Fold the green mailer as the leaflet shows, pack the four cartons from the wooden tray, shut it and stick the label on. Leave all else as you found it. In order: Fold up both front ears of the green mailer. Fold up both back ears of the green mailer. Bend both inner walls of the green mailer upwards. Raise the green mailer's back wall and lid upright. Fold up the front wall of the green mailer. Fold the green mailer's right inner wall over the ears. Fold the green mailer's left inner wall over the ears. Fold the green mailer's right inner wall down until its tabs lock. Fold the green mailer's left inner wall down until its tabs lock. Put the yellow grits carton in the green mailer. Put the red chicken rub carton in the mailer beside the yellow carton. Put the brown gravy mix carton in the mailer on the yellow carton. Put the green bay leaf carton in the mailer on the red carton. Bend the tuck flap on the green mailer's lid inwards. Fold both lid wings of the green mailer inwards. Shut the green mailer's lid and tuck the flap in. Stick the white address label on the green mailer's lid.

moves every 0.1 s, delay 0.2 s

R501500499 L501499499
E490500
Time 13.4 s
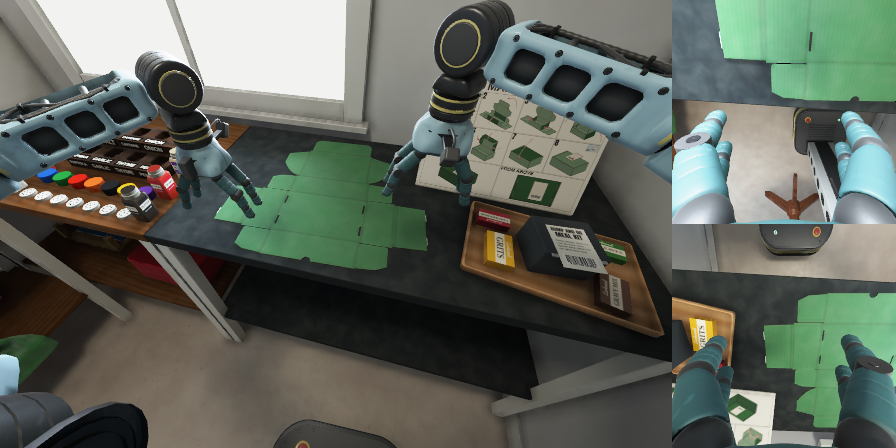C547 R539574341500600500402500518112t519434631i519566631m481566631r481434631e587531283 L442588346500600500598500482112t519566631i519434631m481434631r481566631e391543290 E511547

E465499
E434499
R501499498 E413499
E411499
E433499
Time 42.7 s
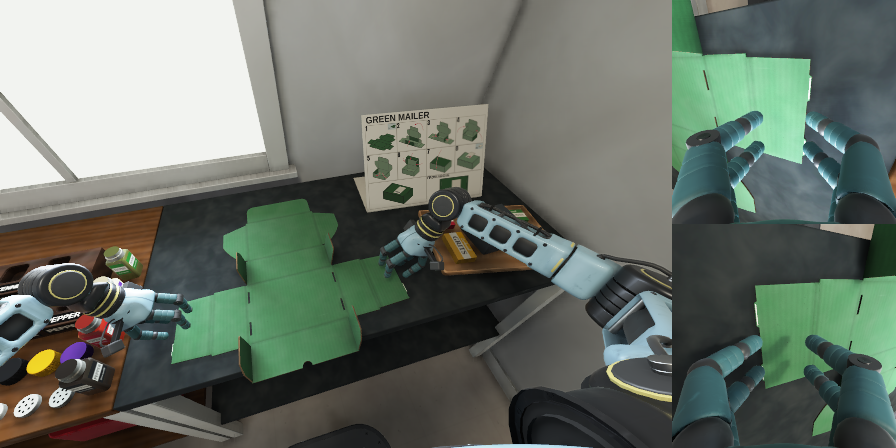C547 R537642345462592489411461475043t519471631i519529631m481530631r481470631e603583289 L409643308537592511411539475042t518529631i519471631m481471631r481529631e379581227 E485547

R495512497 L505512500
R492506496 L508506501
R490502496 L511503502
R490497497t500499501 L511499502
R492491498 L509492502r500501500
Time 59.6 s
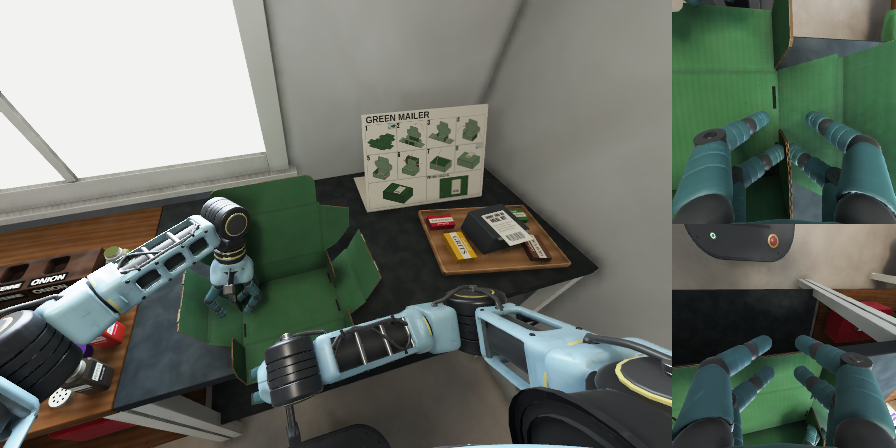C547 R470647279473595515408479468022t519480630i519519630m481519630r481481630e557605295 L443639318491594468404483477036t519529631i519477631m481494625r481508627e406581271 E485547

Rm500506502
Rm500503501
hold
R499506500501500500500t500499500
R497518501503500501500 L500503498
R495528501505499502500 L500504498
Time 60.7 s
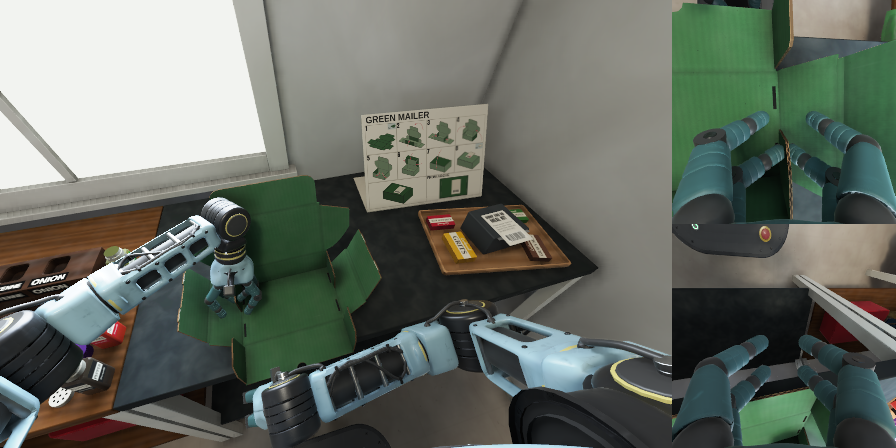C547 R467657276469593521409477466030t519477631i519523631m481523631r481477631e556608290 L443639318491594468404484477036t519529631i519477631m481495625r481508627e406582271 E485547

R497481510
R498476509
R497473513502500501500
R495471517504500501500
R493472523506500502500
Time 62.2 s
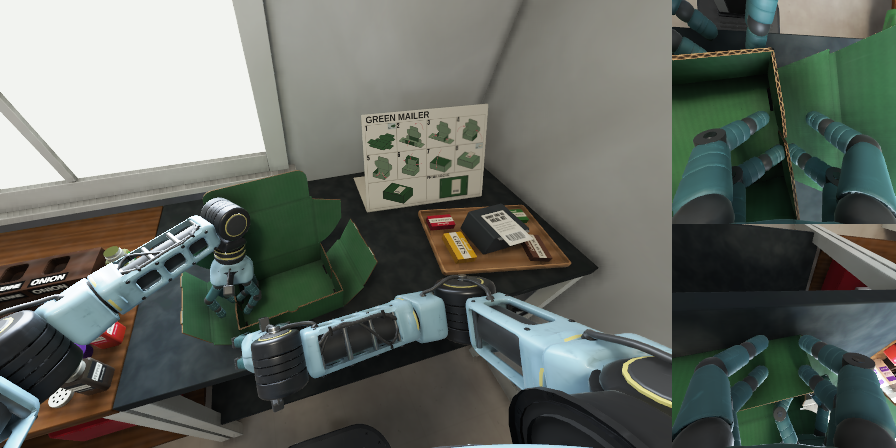C547 R461640298464585539410479462030t519477631i519523631m481523631r481474631e553601298 L442639318491594468404483477036t519529631i519477631m481495624r481508627e406581271 E485547

Rr500505500
Rm500501500
Rr500506499 Lt500492500i500507500
R499499503501500501500 Lt500486501i500514496
Rr500506499 Lt500480496i500514495
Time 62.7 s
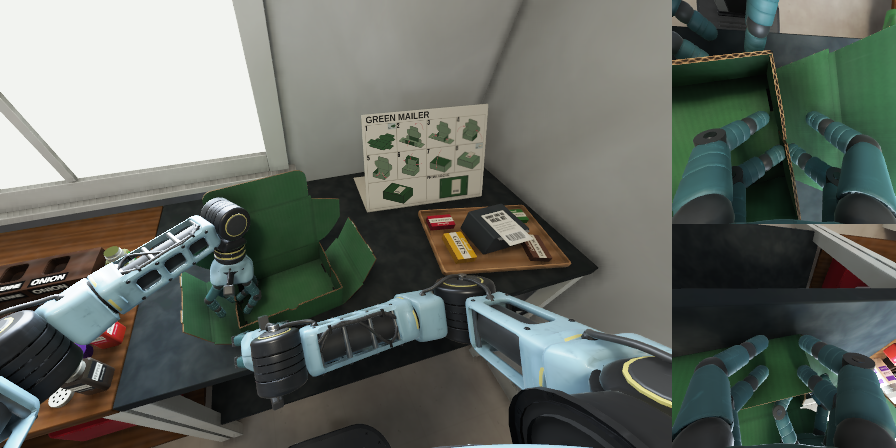C547 R460639298464584540410479462030t519477631i519523631m481522631r481475631e553601298 L442639318491594469404483477035t519529631i519478631m481495624r481509627e406581271 E485547

Lt500479494i500514495
R499500502 Lt500480492i500514494
Lt500483493i500513494
Rr500505499 L501503497t500483492i500513494m500509496
Lt499482490i500514493
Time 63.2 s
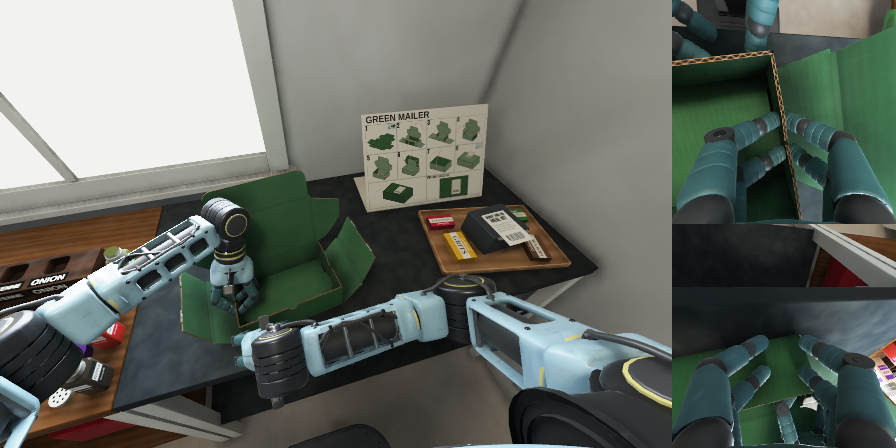C547 R460639298463584540410479461030t519477631i519523631m481523631r481477631e553601298 L442639318491594469404483477000t519504627i519490628m481496624r481509627e406581271 E485547

Rm500502501r500502500
Rr500499500
Rm500503501r500497500
Rr500496500
hold
Rm500504501
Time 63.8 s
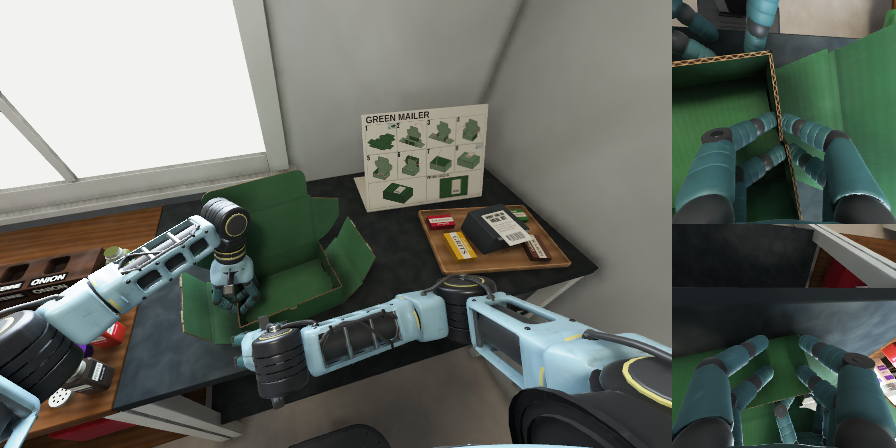C547 R460640298463584540410479461030t519477631i519523631m481522631r481480630e553601299 L442639318491594468404483477000t518501626i519487629m481496624r481509627e406582271 E485547

hold
Rm500505501 L503505498
R500499502m500505502r500500501 L507508499
R506498502500499500500 L508509500
R517496503500497500500 L508510500
R527495503500494500500m500505501
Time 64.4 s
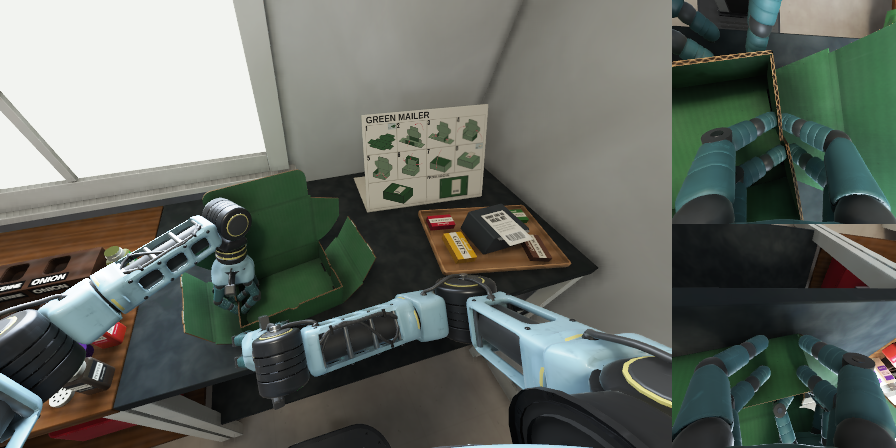C547 R461640298463584540410479461030t519477631i519523631m481522631r481477631e553601299 L443640318491594468404483477000t518501626i519487628m481497624r481510627e407582272 E485547

R534495502500493500500m500502500 L505510499
R537495502499492500500m500498499e542486506 L503510498
R539495503497492499500m500497499 L502511498
R545495508491493498500
R554496515481495496500
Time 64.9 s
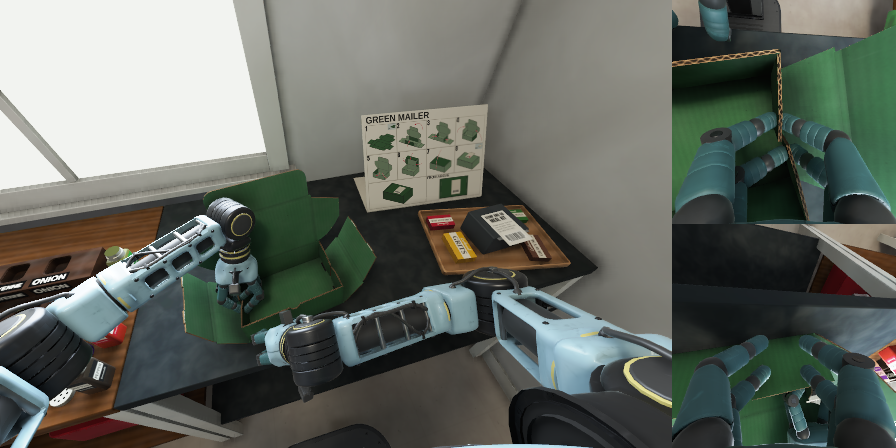C547 R471638299460584536414479454030t519477631i519523631m481525632r481477631e564599301 L444640319491594468404483477000t518501626i519487628m481498623r481511627e408582273 E485547

R562496521473496494500
R566495525468498493500
R567495526469498496500
R566496527474499500500 L501511498
R567498527481499503500
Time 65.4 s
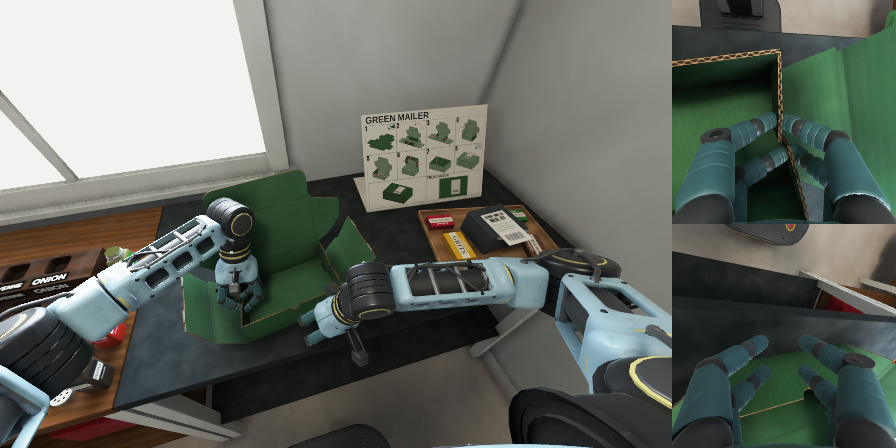C547 R494637306464593508415471455030t519477631i519523631m481524631r481477631e588586301 L444640319492594468404484477000t518500626i519487628m481498623r481511627e408582273 E485547

R567500528486500505500
R564501531489500507500
R558501536491500509500
R548500545492500511500
R537498555493500513500
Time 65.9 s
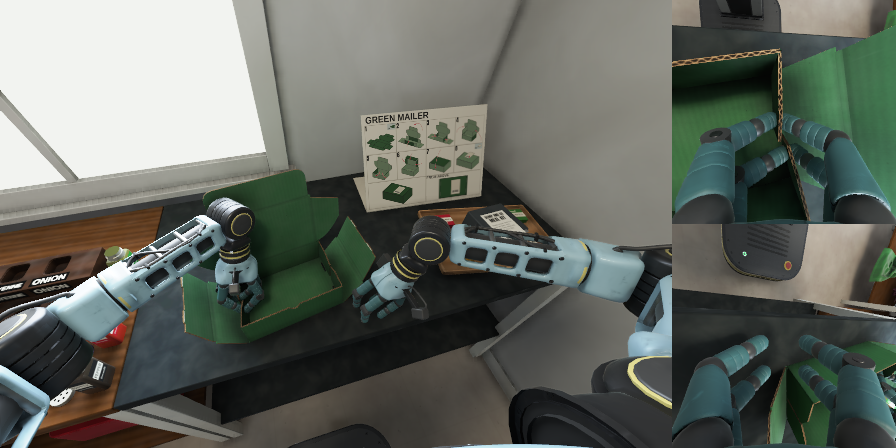C547 R520636316459590484418456463030t519477631i519523631m481524631r481477631e607572291 L444640319491594468404484477000t518500626i519487628m481498622r481511627e408582273 E485547

R519496559494500513500
R499494556495500511500
R482493550497500508500e469517530
R473492546498500506500e464515533
R474493537498500505500
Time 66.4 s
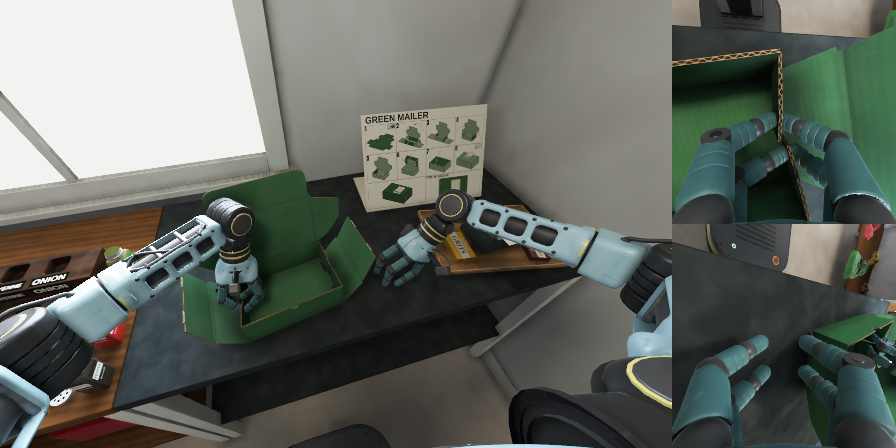C547 R530635337445580476427440468030t519477631i519523631m481524631r481477631e607572291 L444640319491594468404483477000t518500626i519487628m481498622r481511627e408582273 E485547

R482496523
R490498510500500501500
hold
hold
hold
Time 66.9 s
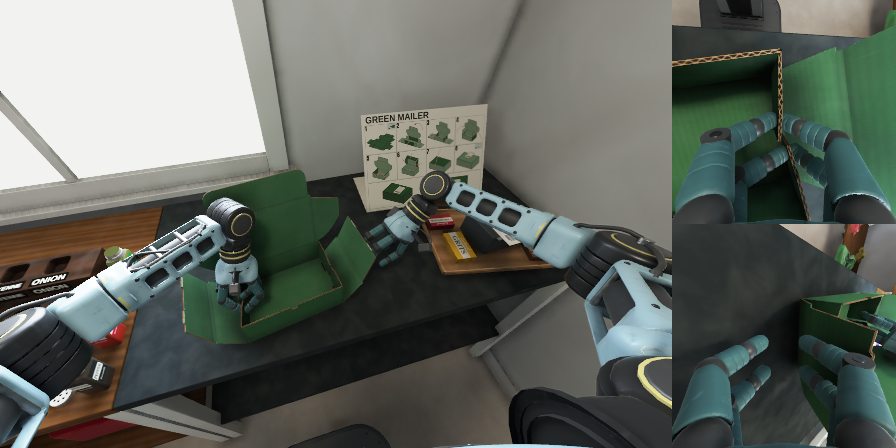C547 R523633348441576474430435469030t519477631i519523631m481524631r481477631e597576300 L444640319491594468404483477000t518500626i519487628m481498622r481511627e408582273 E485547

hold
hold
R498501501
hold
hold
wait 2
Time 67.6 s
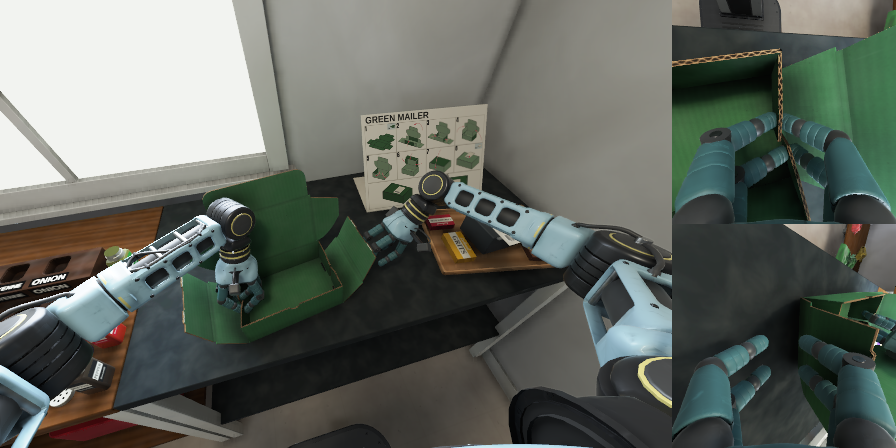C547 R522633348441577474430436469030t519477631i519523631m481524631r481477631e596576300 L444640319491594468404483477000t518500626i519487628m481498622r481511627e408582273 E485547

R489497503499498501500
R478494505499497502500
R470490503498497505500
R468488498497499507500
R468488493496500508500
R468490490496500508500
